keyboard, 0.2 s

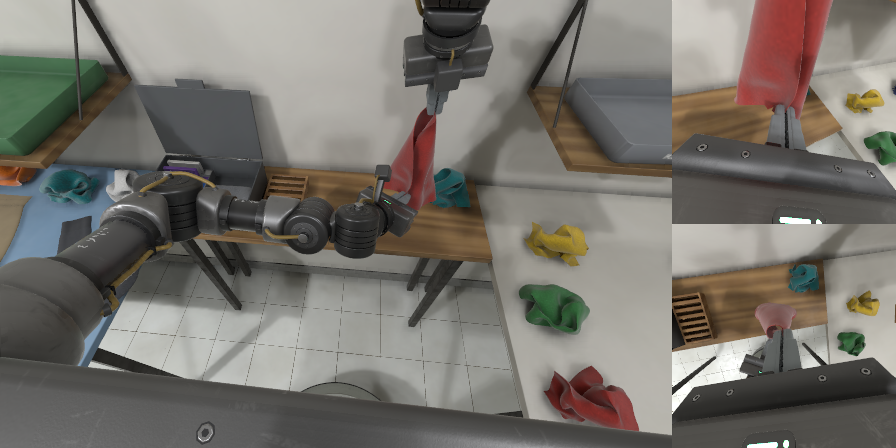R 170 291 458, 17 95 26, 99 -17 -4, 2. L 149 492 421, 55 44 71, 79 0 -61, 2. Base. Head 6 54. Camera 681, 0 81 58, 100 0 0

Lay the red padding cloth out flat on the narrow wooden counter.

R> x2 L> a1 x2
